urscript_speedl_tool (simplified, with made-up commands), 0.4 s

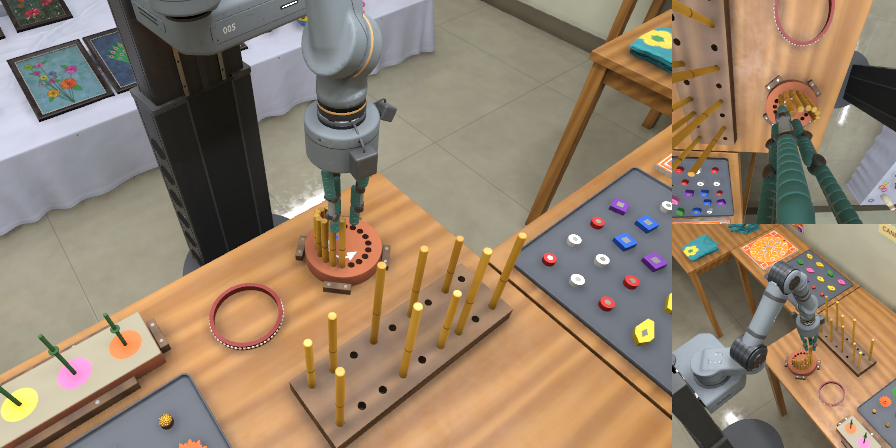R 6 591 531, 0 100 0, -100 0 5, 24. Base. Camera 752, 0 75 66, 100 1 0

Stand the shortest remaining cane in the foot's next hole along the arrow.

speedl(in_tool([0.005, 0.001, -0.017, 0.00, 0.00, 0.00]), a=5)
rq_move(208)
set_base([0.000, 0.000, 0.000])
